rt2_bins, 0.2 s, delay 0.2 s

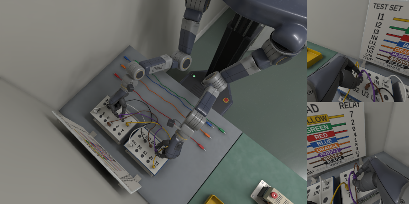R 710 -154 144, 42 53 -73, 78 -62 0, 1, tips 17 36 124, 16 57 126, 7 45 63, -10 43 55, -22 42 51. L 711 97 150, 43 -52 -73, -77 -64 0, 0, tips 17 -37 124, 16 -59 126, 7 -45 62, -10 -43 56, -22 -42 51. Base. Camera 765 182 1082, -22 -26 -94, -68 73 -5

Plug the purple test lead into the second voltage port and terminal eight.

0 130 130 127 128 128 128 253 128 128 128 128 128 128 128 128 128 128 128 128 128 128 128 128 128 125 128 128 128 254 127 128 128 128 129 127 128 128 128 128 128 128 128 128 128 128 128 128
